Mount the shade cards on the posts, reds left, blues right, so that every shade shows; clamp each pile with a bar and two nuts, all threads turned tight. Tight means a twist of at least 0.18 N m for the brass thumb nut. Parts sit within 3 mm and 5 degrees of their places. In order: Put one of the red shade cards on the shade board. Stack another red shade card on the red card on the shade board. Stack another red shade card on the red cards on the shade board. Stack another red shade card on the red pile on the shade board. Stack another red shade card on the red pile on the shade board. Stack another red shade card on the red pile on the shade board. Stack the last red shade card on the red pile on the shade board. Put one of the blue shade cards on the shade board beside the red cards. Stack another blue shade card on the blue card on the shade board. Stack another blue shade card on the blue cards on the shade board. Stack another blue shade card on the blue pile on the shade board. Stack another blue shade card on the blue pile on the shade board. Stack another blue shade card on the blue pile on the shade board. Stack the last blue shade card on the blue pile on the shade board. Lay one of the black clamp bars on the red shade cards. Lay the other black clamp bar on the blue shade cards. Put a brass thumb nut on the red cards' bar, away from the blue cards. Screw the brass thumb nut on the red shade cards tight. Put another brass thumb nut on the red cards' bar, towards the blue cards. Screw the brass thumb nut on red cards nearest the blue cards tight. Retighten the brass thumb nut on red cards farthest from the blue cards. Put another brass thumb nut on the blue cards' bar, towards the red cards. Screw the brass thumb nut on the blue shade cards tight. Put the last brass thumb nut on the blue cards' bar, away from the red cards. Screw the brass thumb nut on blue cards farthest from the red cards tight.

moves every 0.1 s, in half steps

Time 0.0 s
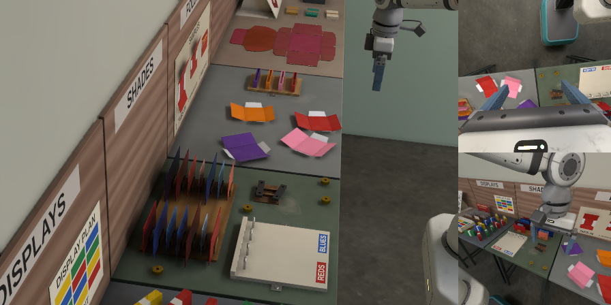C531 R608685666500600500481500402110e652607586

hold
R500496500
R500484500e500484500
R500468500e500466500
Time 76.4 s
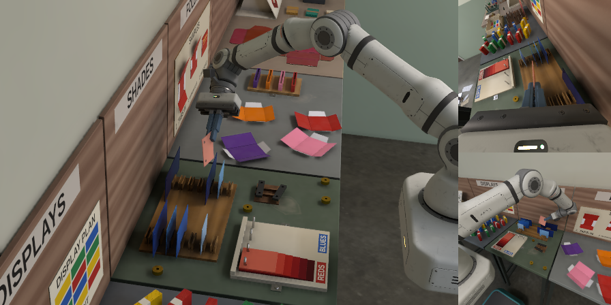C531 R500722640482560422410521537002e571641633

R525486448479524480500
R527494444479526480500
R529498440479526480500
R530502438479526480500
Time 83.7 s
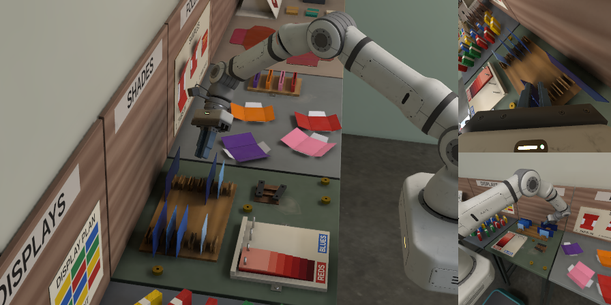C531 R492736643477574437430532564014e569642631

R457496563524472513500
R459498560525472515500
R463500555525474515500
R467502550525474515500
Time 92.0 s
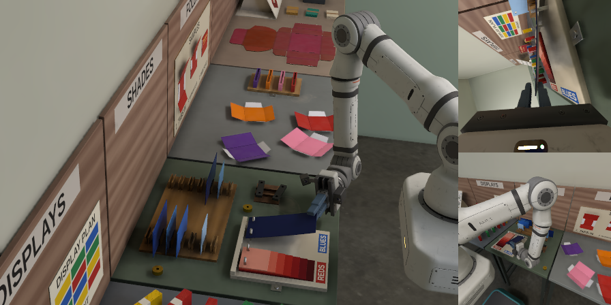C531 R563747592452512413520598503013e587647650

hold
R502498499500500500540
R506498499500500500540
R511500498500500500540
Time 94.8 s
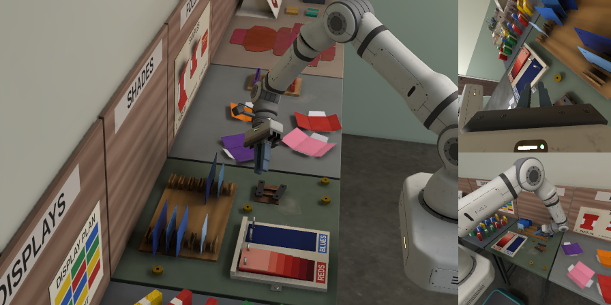C531 R532738631496558419440563548014e578634636

R442496558522478522500
R443496557522476522500
R445498556522476522500
R448500553523476523500
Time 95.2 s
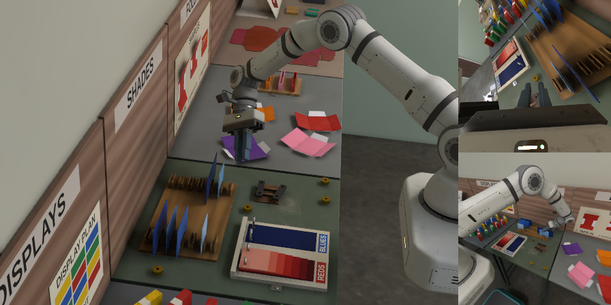C531 R521738642499569427425547546014e574639636

R450500549523476523500
R457502545524476521500
R459504541524476521500
R465504535523476523500
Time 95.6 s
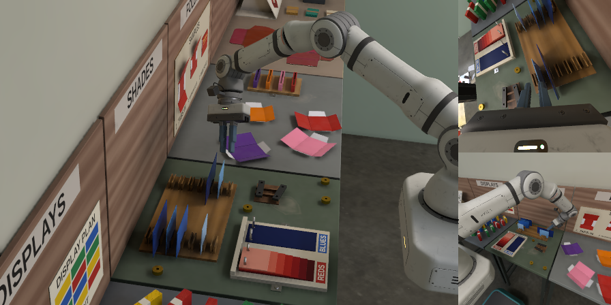C531 R510738653499581442410525536014e571643635

R471504529523476523500
R478506525522476522500
R484512519521478520500
R488524514516482516500
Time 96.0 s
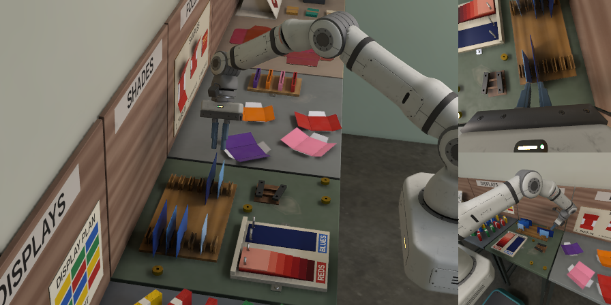C531 R505739659495588454403507523014e570642633

R492538507512490512500
R496544505506494506500
R498536501
R500522500
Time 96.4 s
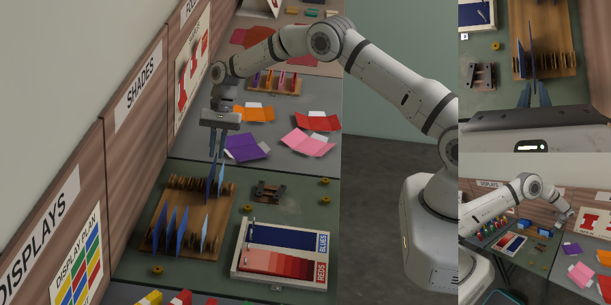C531 R504747660492591459401499516014e569645633

hold
hold
hold
hold
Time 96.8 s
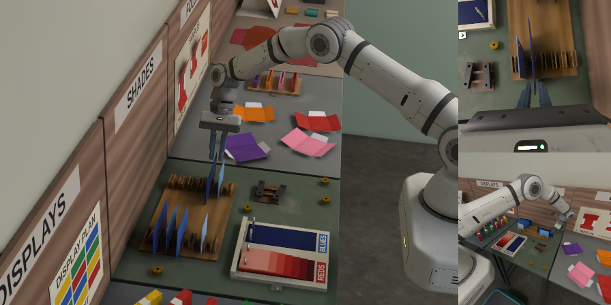C531 R504749660492591459401499516014e569646633

R502518499
R503536501500500500486
R501530502
hold
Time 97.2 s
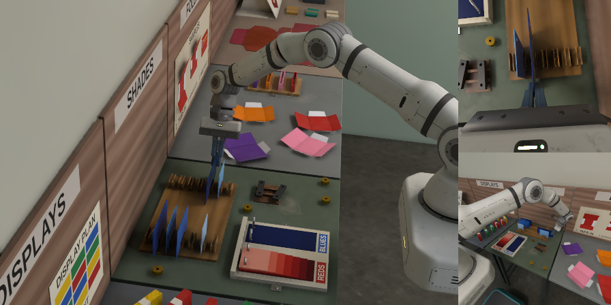C531 R504754660492591459401499516003e568649634

hold
hold
hold
R503496498
R503484498
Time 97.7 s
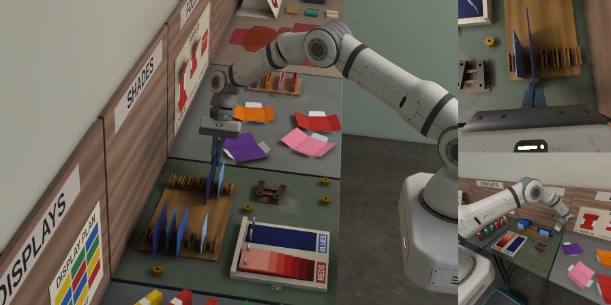C531 R504754660492591460401498516002e568649634

R503464498
R503432498
R503412498499502498500
R508414493494506494500
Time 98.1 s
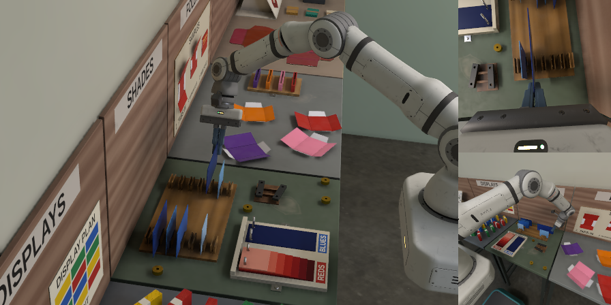C531 R504742660492591460401499517002e570641632

R511424487489512490500
R517440478483518487500
R522454470480522482500
R528466465477524481500
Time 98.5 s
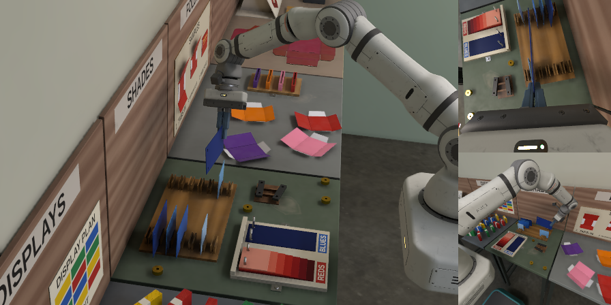C531 R507730656494588452404508526002e573634631

R531474463476524479500
R535478458476524479500
R538482454477524481500
R540488450477524481500
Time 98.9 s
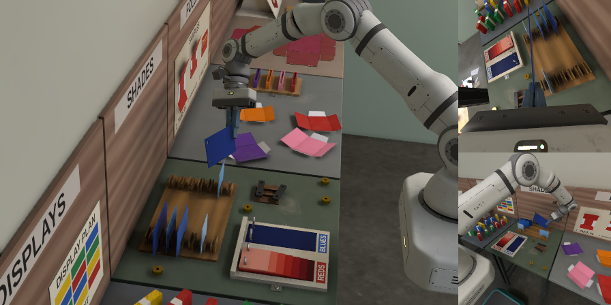C531 R515724647497578437414529541002e576630631

R542492446477522481500
R544498445479522480500
R545502443479524480500
R547504442476524479500
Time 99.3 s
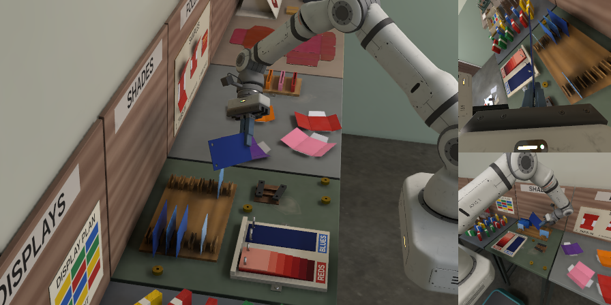C531 R524723635495567426427548549002e579624630

R548508443476524479500
R549512442477524481500
R548514441479522480500
R547516439479522480500
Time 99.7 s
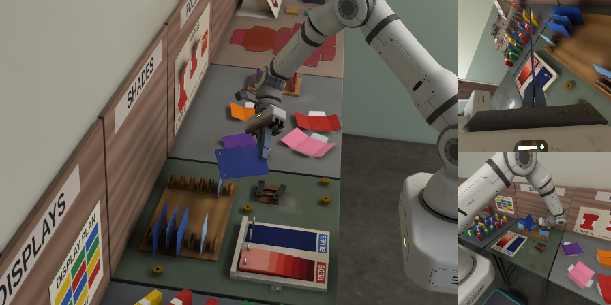C531 R534726623490555417444566550002e582622630

R547518442477524481500
R546520444477524481500
R544520445479524480500
R542522446478524478500
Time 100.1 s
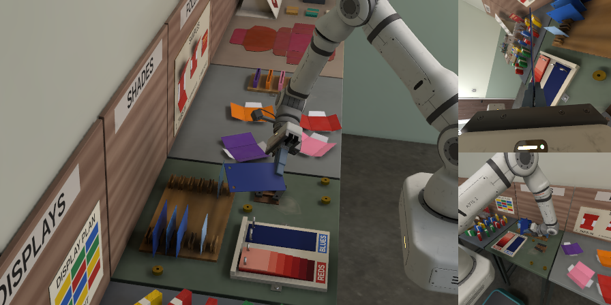C531 R544730610482543411464581547002e584622632

R540522450477522481500
R538522454477522481500
R536522455479524480500
R531522458479524480500
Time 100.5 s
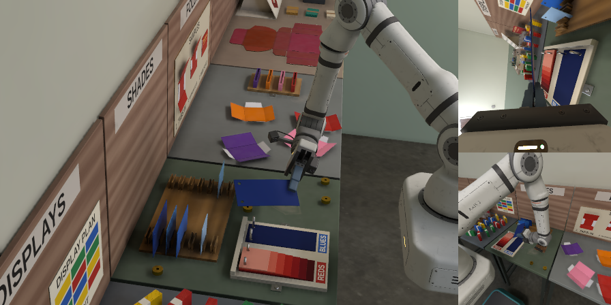C531 R552735600471531409484592537002e584627636

R528522465477524481500
R524520469477524481500
R521518473479524480500
R517516478479524480500
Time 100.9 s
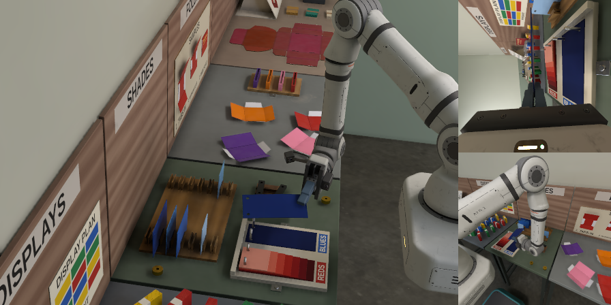C531 R557739593459521411503598522002e584634642

R511516484477522481500
R507516489480520482500
R505516492484518484500
R504514495489512490500
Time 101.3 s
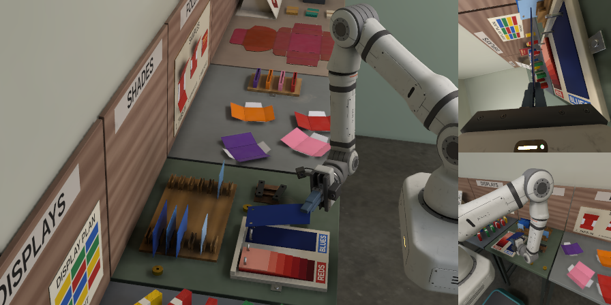C531 R559743590448514416518598506002e584642646

R501512497
R499508498499502498500
hold
hold
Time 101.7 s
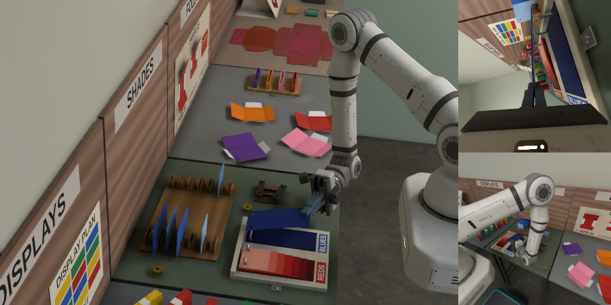C531 R559745590446514417520598503002e584644647

R503500501
R504504502
R504508502
R501512502
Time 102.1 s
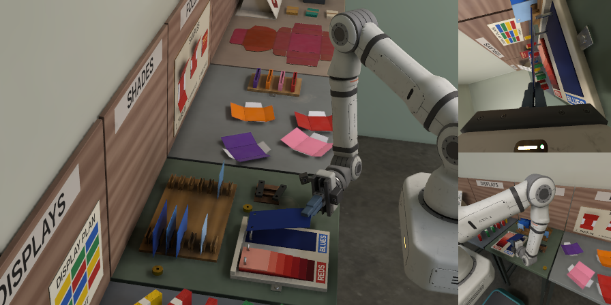C531 R559745590446514417520598503002e584645648

R500514500
R499516498
hold
hold
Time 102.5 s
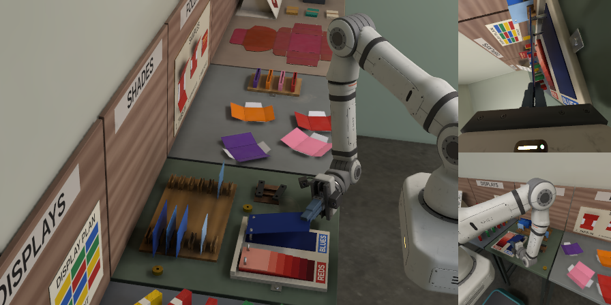C531 R559748590446514417520598503002e584648649

hold
hold
R500500500500500500511
hold
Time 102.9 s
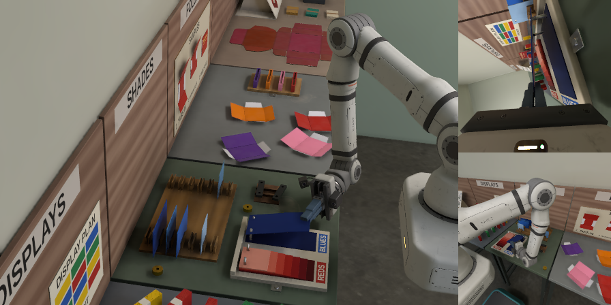C531 R559748590446514417520598503002e584648649

hold
hold
R503500501500500500540
R504500500500500500540
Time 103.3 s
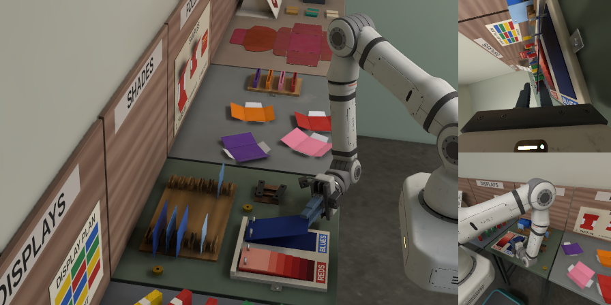C531 R559748590446514417520598503022e584648649

R508500498500500500540
R512498497500500500539
R518498499
R521500499
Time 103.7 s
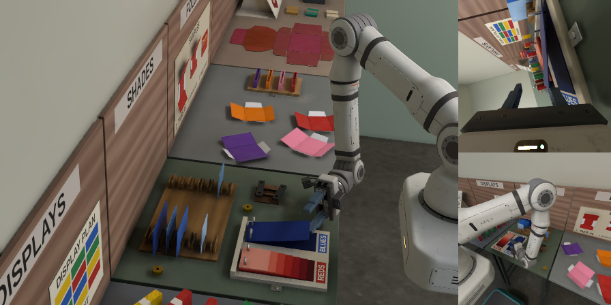C531 R562748590446514417520598503058e585648650

R521500497
R522500494
R520498495501500502460
R512498497505496504460
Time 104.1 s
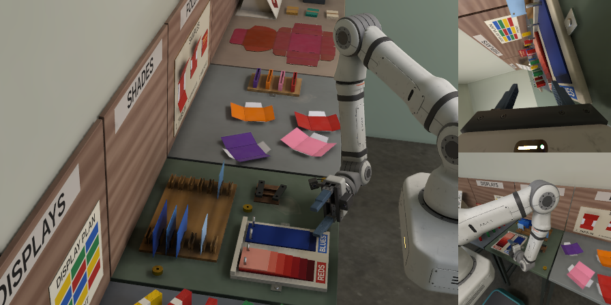C531 R566748589446514417520598503068e589649652

R502496499510490508460
R486492499515484514460
R471488501519478519464
R459488501521476520500
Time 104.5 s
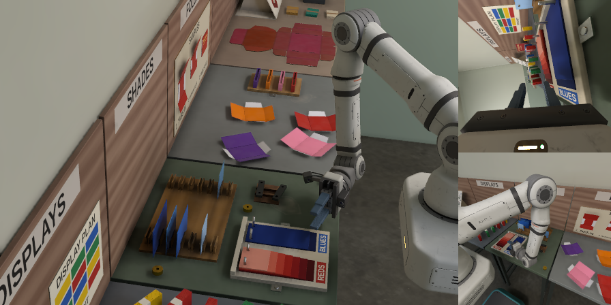C531 R564747589453517413509598515032e585644648

R452488501522476522500
R445488502522476522500
R440488506523476523500
R433488505523476523500
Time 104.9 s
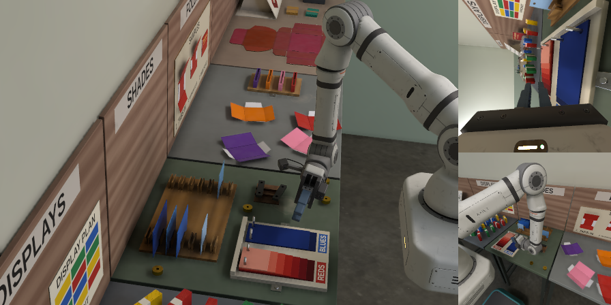C531 R552744590466526410489594531014e578636637

R429490506524476521500
R424490506524476521500
R422488507522476522500
R419488509522476522500
